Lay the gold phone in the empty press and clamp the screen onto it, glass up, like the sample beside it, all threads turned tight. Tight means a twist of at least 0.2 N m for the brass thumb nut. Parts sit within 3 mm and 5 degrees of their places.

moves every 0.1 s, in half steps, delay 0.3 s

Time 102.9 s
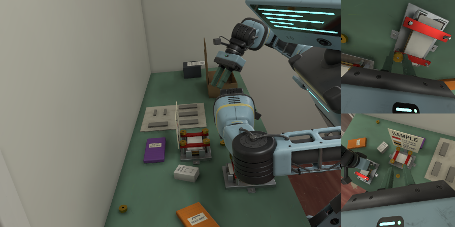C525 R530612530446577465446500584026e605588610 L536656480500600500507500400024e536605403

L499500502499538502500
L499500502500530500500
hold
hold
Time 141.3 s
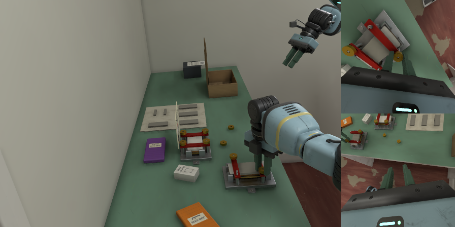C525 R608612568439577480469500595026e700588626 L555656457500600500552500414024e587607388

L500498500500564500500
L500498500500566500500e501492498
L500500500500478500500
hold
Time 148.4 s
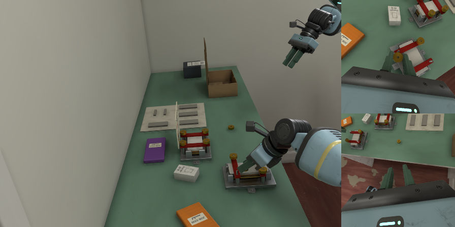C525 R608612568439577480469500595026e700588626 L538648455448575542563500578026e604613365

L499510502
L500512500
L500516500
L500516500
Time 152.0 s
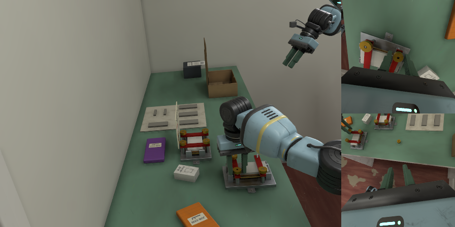C525 R608612568439577480469500595026e700588626 L536655459500600500400500502027e583614400

L498500499499616502500
L498500499499616502500
L498500499500616500500
L497500501500616500500
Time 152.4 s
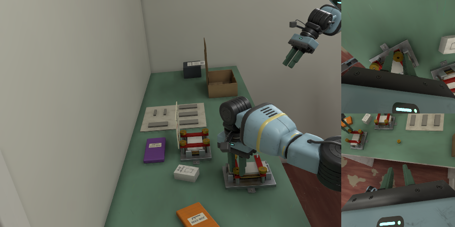C525 R608612568439577480469500595026e700588626 L536655458500600500436500577026e583611399

L497498501500616500500
L497498501502614501500
L497498501502614501500
L497500501502616501500
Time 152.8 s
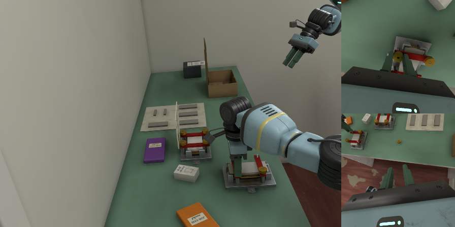C525 R608612568439577480469500595026e700588626 L536655458500600499516500599026e583610399

L499500502500616500500
L499500502500616500500e498486499
L499500502502616501500
L499498502502616501500
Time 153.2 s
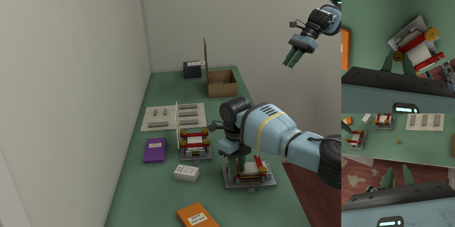C525 R608612568439577480469500595026e700588626 L536655458500600500585500552026e583610399

L499498502500614500500
L499500502500614500500
L499500502500614500500
L499500502500616500500
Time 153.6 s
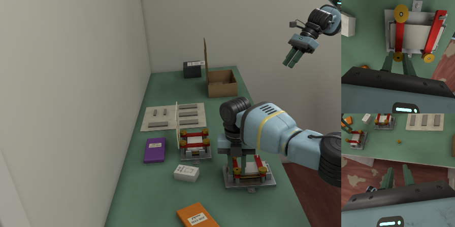C525 R608612568439577480469500595026e700588626 L536655458500600500595500470026e583608398

L501498503500616500500
L501498503500614500500
L501498503500614500500
L501498503500610500510
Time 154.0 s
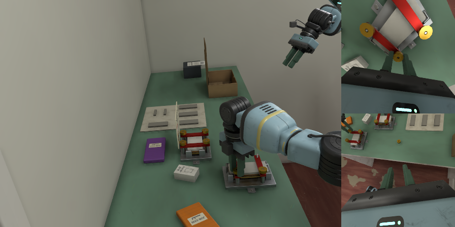C525 R608612568439577480469500595026e700588626 L535655458500600500540500408026e583607398

L500498500500540500506
L500498500500448500500
L500500500500398500500
L500500500500384500500e500498500
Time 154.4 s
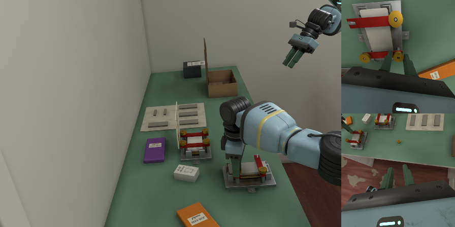C525 R608612568439577480469500595026e700588626 L535655459500600500467500406035e583607398

L501500498500384500500
L501500498500386500500
L500500500500384500500
L500500500500384500500
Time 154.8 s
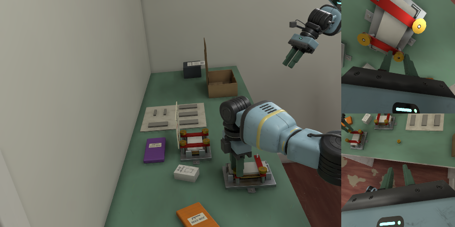C525 R608612568439577480469500595026e700588626 L535655459500600500536500407032e583607399

L500500500500386500500
L500500500500386500500
L500500500502384501500
L500500500502384501500e502500496
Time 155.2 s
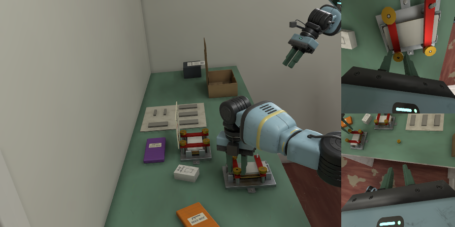C525 R608612568439577480469500595026e700588626 L536655458500600499597500475032e583608399

L500502500500384500500
L500500500500386500500
L500502500500386500500
L500500500500384500500
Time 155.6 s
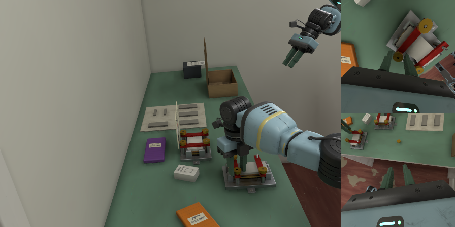C525 R608612568439577480469500595026e700588626 L535655458500600500588500548032e583609398

L500500500500384500500
L500500500500386500500e500500500
L500500500500386500500
L500498500500384500500
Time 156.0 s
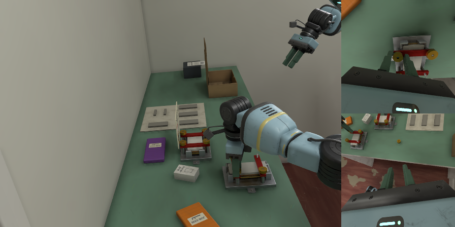C525 R608612568439577480469500595026e700588626 L535655458500600500521500598032e583610399

L500500500501384498500
L500500500500386500500
L500502500500386500500
L500500500500386500500
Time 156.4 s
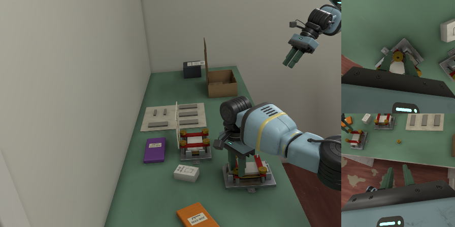C525 R608612568439577480469500595026e700588626 L536655458500600500439500580032e583611399

L500500500500386500488e499500502
L500500500500444500500
L500500500500536500500
L500500500500596500500
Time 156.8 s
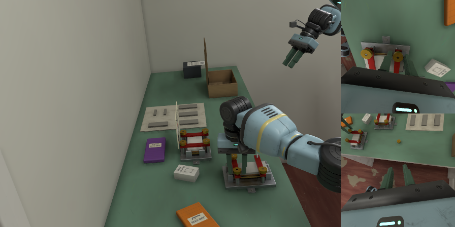C525 R608612568439577480469500595026e700588626 L535655458500600500400500507031e583612399

L500500500500612500500
L500500500500614500500
L500500500500616500500
L498500499500616500500
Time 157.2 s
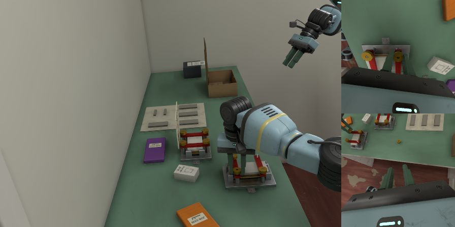C525 R608612568439577480469500595026e700588626 L536655458500600500411500545025e583611399

L498500499500616500500
L497500501500616500500
L497500501500614500500
L497500501500616500500
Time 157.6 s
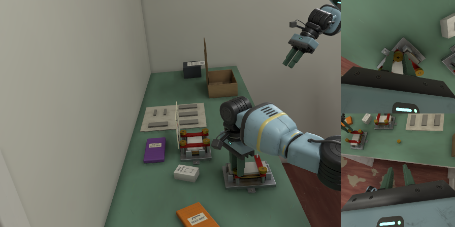C525 R608612568439577480469500595026e700588626 L536655458500600500466500594025e583611399

L499500502500616500500
L499500502500614500500
L499500502500616500500
L499500502502616501500
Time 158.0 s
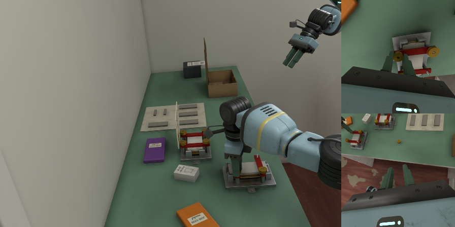C525 R608612568439577480469500595026e700588626 L536655458501600500548500588025e583610399

L499500502502616501500
L499500502500616500500
L499500502500614500500e497486501
L499500502502614501500
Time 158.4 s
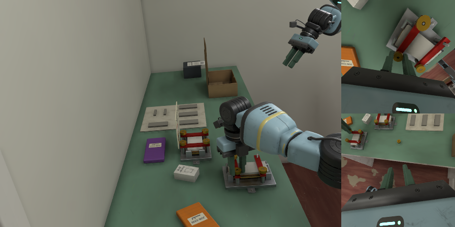C525 R608612568439577480469500595026e700588626 L536655458500600500598500521025e583609399

L499500502502616501500
L499500502500616500500
L499500502500616500500
L499500502500616500500
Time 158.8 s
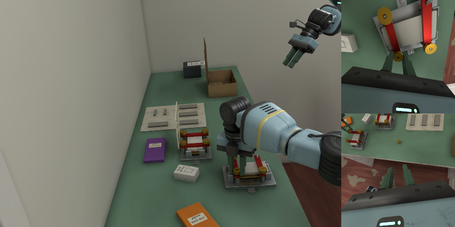C525 R608612568439577480469500595026e700588626 L535655458500600500580500440025e583607398

L499500502500614500500
L499500502500614500500
L499500502500594500500
L500500500500550500500
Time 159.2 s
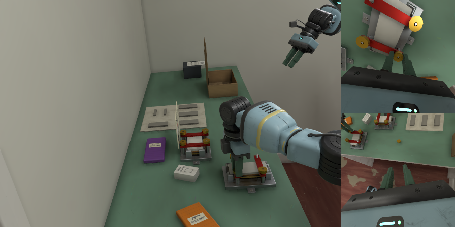C525 R608612568439577480469500595026e700588626 L535655458500600500507500400025e583607398

L500500500500514500500
hold
hold
L500500500500452500510
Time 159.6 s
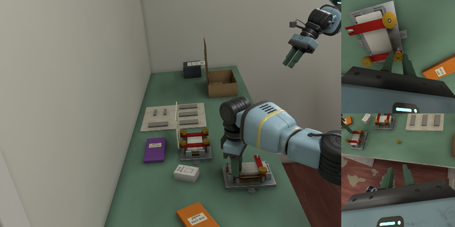C525 R608612568439577480469500595026e700588626 L535655458500600500455500411025e583607398

L500500500500404500508
L500500500500386500500
L500500500500386500500
L500500500500384500500e500498500
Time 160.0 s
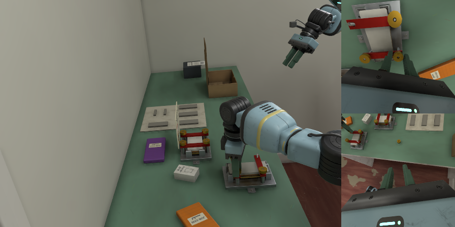C525 R608612568439577480469500595026e700588626 L535655458500600500477500403035e583607398

L500500500500384500500
L500500500500386500500
L500500500500386500500
L500500500500386500500
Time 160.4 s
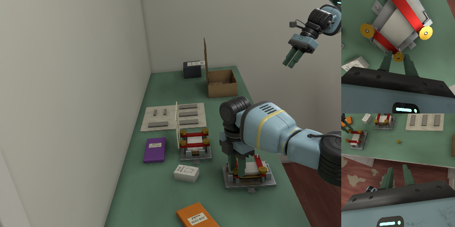C525 R608612568439577480469500595026e700588626 L535655459500600500558500419033e583607399

L500500500500384500500
L500500500500384500500
L500500500500386500500
L500500500500384500500e501498498
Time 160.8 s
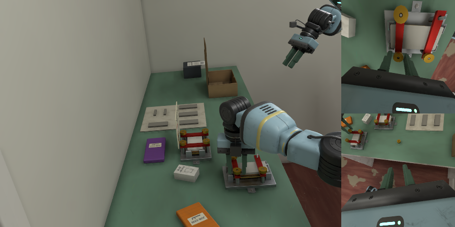C525 R608612568439577480469500595026e700588626 L535655458500600500600500490033e583608399

L500500500500384500500
L500500500500384500500
L500502500500386500500
L500500500500386500500
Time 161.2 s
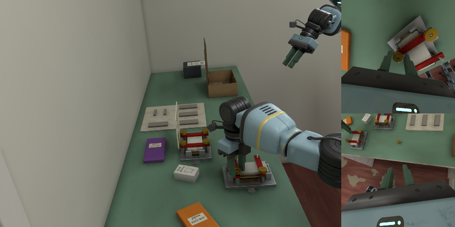C525 R608612568439577480469500595026e700588626 L535655459500600500572500569033e583609399

L500498500500386500500
L500500500500384500500
L500500500500384500500
L500500500498384499500
